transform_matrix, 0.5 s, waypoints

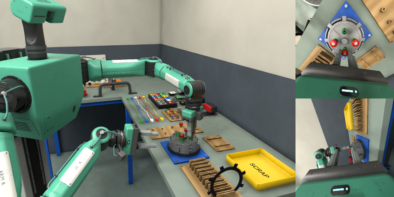R 535 5 148, 85 50 -16, -14 -8 -99, 40. L 667 184 105, 0 0 -100, 43 90 0, 21. Base. Camera 714 -749 585, -25 91 -33, 97 26 0
right matrix: 0.509 -0.139 0.849 0.535 -0.861 -0.084 0.502 0.005 0.002 -0.987 -0.163 0.148; gripper: 0.040
left matrix: -0.904 0.428 -0.005 0.667 0.428 0.904 0.003 0.184 0.005 0.000 -1.000 0.105; gripper: 0.021
base: 0.000 0.000 0.000

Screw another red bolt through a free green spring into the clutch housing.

right matrix: 0.509 -0.138 0.850 0.535 -0.861 -0.084 0.502 0.004 0.002 -0.987 -0.162 0.147
left matrix: -0.991 0.137 -0.005 0.666 0.137 0.991 0.001 0.184 0.005 0.000 -1.000 0.105; gripper: 0.036
